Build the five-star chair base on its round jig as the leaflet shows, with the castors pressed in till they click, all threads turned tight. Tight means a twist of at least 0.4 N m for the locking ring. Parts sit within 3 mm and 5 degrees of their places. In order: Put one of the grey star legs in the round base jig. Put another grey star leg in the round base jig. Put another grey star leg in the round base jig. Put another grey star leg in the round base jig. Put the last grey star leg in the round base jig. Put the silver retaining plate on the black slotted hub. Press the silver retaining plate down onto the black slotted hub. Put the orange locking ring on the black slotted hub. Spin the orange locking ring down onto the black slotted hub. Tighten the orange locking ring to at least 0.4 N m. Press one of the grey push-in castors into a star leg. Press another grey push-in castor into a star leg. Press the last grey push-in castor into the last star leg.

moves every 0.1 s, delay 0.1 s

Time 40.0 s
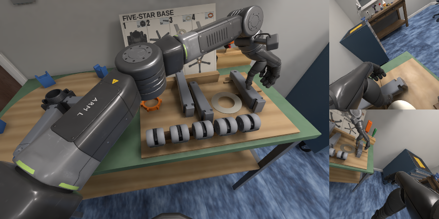C548 R609543256500600500537500593096t515488623i521606624m504606625r487607622l472604602e630546182 L580583351501599485401499487052t515487625i521420626m504419625r488419621l473418609e488542320 E522539

hold
L498498499
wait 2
L498499499
hold
L498500499
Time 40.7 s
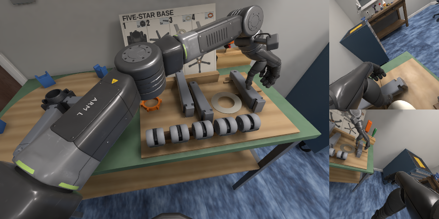C548 R609543256500600500537500593096t515488623i521606624m504606625r487607622l472604602e630546182 L580583351501599485401499487052t515487625i521420626m504419625r488419621l473418609e487542320 E522539

L497507499
L497516500
L497523500
L498525500501500499500
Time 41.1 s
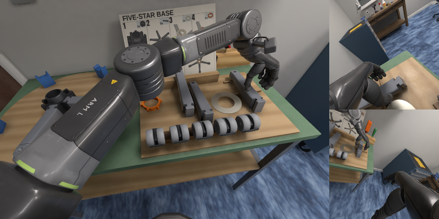C548 R609543256500600500537500593096t515488623i521606624m504606625r487607622l472604602e630546182 L579587351501599485401499487052t515487625i521420626m504419625r488419621l473418609e487545321 E522539

L498524499
L499519499
L499511499500500500500
L499503499
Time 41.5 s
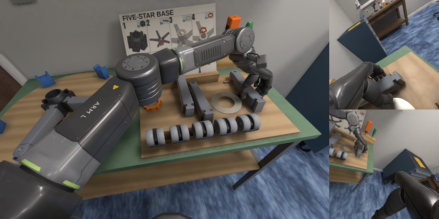C548 R609543256500600500537500593096t515488623i521606624m504606625r487607622l472604602e630546182 L579596351501599485401499487052t515487625i521420626m504419625r488419621l473418609e485550322 E522539

hold
L498499499
hold
Lt500495500i500505500m500505500r500505500l500505500
hold
